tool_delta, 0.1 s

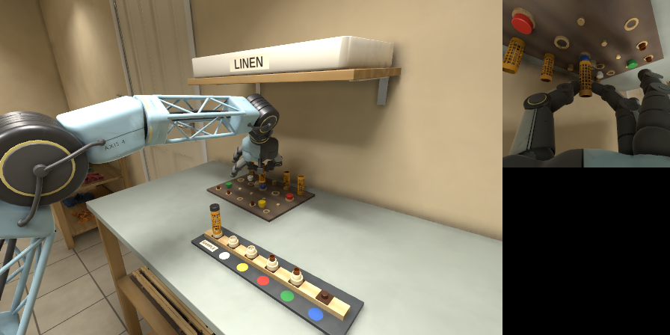R 21 303 855, 2 76 65, -99 -5 9, 16, tips 0 -22 175, 30 98 175, 0 17 178, -30 98 175. Camera 416, -2 33 94, 100 5 0

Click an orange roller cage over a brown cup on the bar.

R536511459507500509485t500534482i500496502m500450466r500498501
